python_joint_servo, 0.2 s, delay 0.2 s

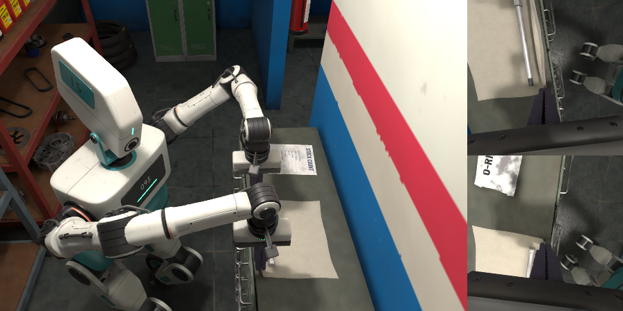R joints 129 5 -122 52 -44 94 -78, 547 -74 52, 2 1 -100, -89 -45 -3, 2. L joints 130 28 -104 88 -56 97 -6, 447 131 52, 2 1 -100, -90 -44 -3, 2. Torso joints 228. Base. Camera 694 -540 914, -31 65 -70, 90 43 0
right.servo_j([2.246, 0.081, -2.123, 0.902, -0.774, 1.644, -1.367])
right.gripper.move(0.002)
left.servo_j([2.278, 0.491, -1.821, 1.535, -0.986, 1.695, -0.109])
left.gripper.move(0.002)
torso.move(0.228)
base.move(0.000, 0.000, 0.000)

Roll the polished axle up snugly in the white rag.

right.servo_j([2.252, 0.123, -2.142, 1.019, -0.832, 1.351, -1.326])
right.gripper.move(0.000)
left.servo_j([2.284, 0.500, -1.881, 1.589, -1.202, 1.602, -0.113])
left.gripper.move(0.000)
torso.move(0.229)
